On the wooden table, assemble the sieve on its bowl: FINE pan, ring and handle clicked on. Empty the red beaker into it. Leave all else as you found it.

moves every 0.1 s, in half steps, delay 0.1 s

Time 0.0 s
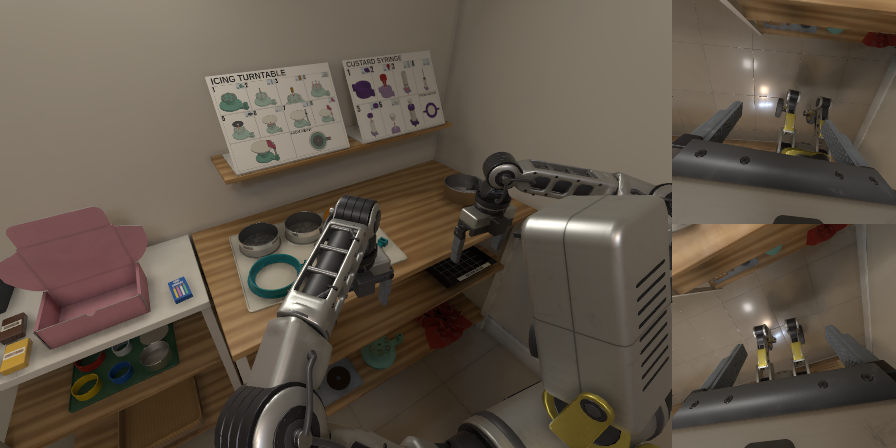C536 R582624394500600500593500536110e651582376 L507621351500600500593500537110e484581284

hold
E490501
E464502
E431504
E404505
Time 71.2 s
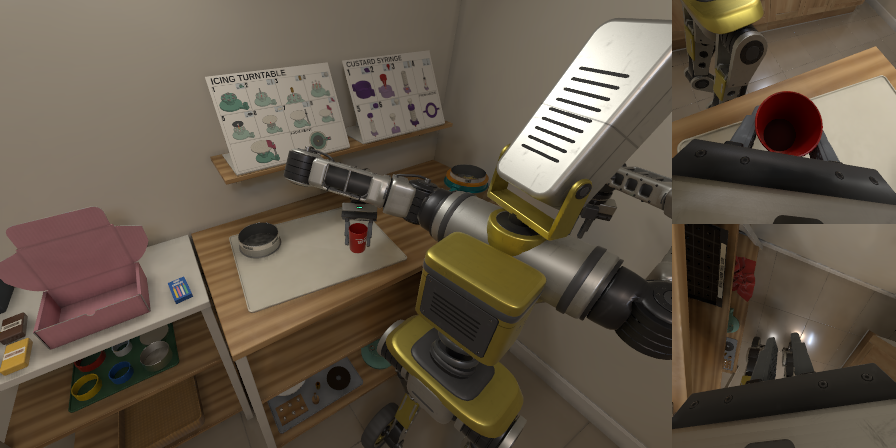C536 R681650443500600500588500452020e678586372 L511658439487570429402500518056e478583430

L476564482
L493554496500504500500
L499540502
L501528502
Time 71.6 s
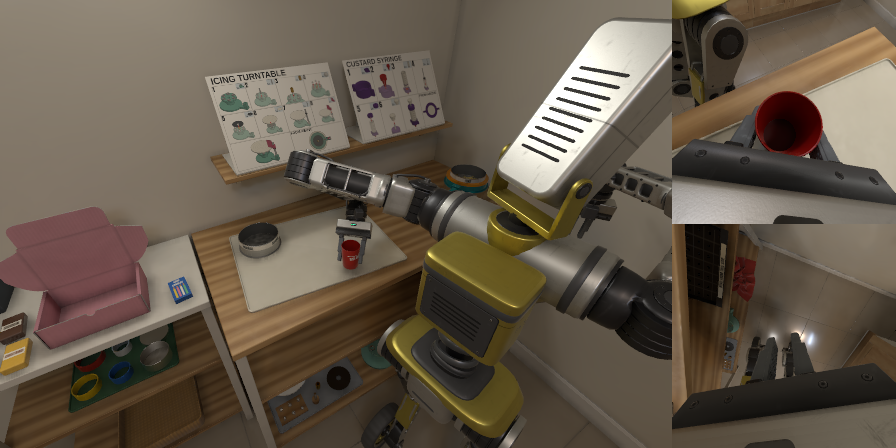C536 R681651443500600500588500452020e678586372 L508670437483569430403501524056e479586435

L500514500
L500504500
hold
hold
L500502500502500501528
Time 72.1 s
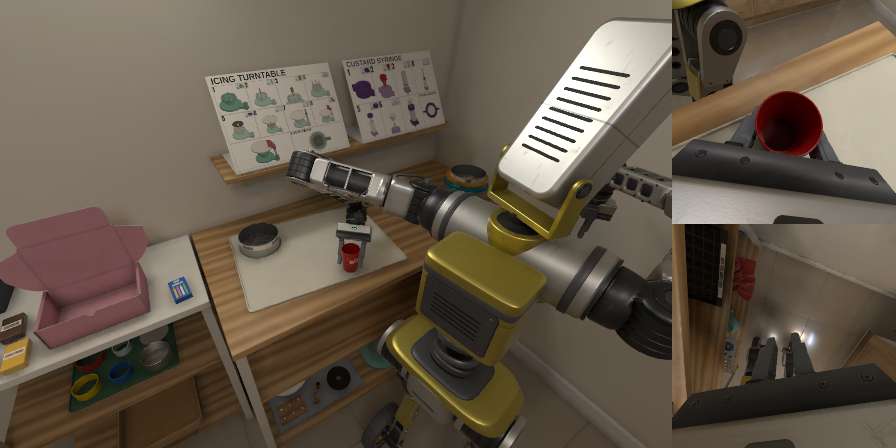C536 R681651443500600500588500452020e678586372 L508672437483569430403501524056e479586436

hold
hold
hold
L504490507
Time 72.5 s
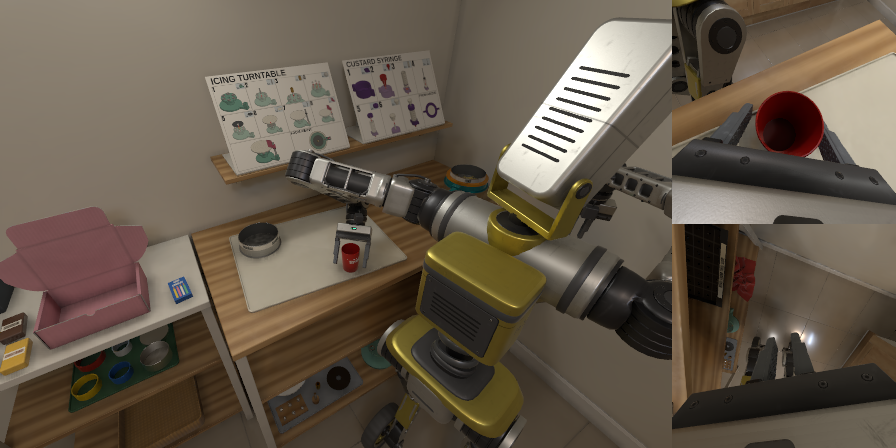C536 R681651443500600500588500452020e678586372 L508672437483570431403500524084e479586436

L506478523
L509462538
L512448552
L513436554500500500508
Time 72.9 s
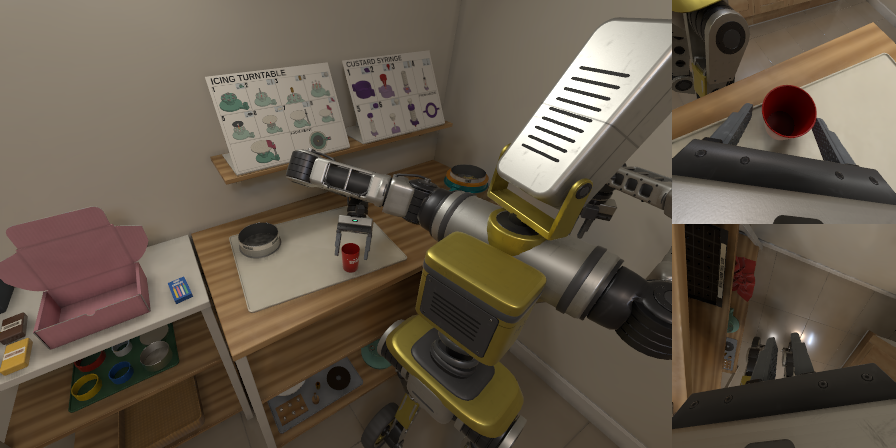C536 R681650443500600500588500452020e678586372 L510664444483570431403500524084e480586437

L510426549e506482508
L509420538498500501512e513460512
L508418530e514452508
L506428521500500500506e516450503
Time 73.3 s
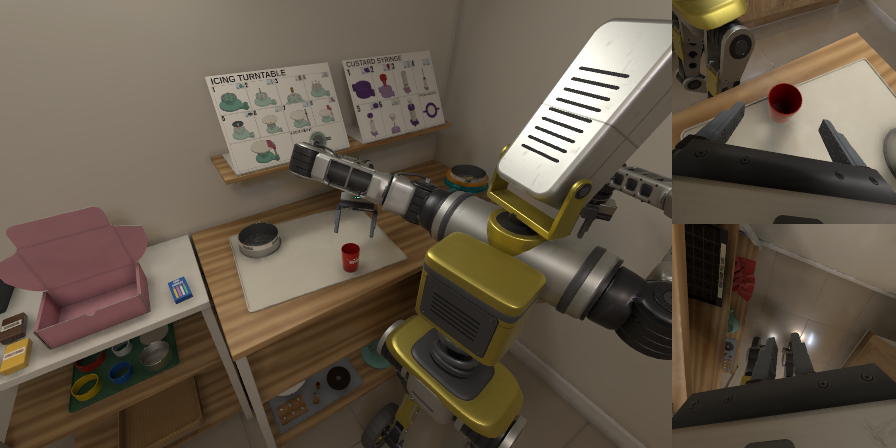C536 R681651443500600500588500452020e678586372 L512650452483570430403500524104e481582439

L502446513e515458500
L502466509e510472501
hold
hold
